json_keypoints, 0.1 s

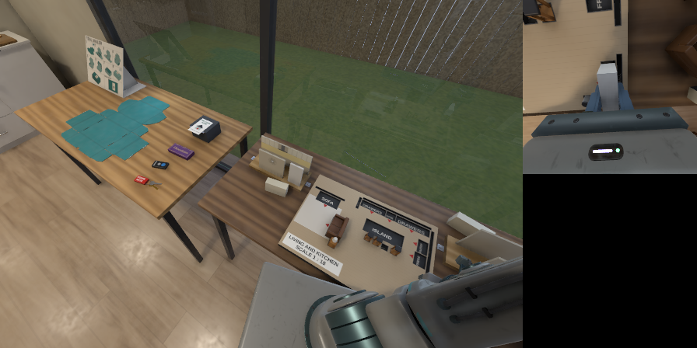R 231 -258 60, 0 1 -100, -27 -96 -1, 25. Base. Camera -4 173 777, 60 19 -78, 30 -95 0
{"arm": {"points": [230.8, -258.6, 180.5, 237.0, -236.2, 60.6, 224.9, -279.9, 60.3]}, "base": [0.0, 0.0, 0.000]}

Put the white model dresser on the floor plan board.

{"arm": {"points": [230.7, -258.6, 170.4, 235.3, -242.3, 50.5, 226.7, -273.8, 50.3]}}
